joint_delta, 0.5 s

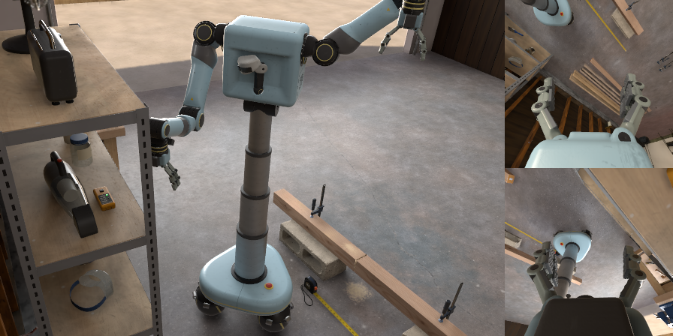R joints 29 0 85 0 -114 0, 515 -241 1100, 0 0 -100, 0 -100 0, 104. L joints 18 132 93 133 -106 3, 276 504 1620, 0 0 -100, 0 100 0, 104. Torso joints 710. Camera 1826 414 2093, -82 -20 -53, -27 96 6

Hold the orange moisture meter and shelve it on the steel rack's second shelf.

R492529512544517476496 L528460513481494548486
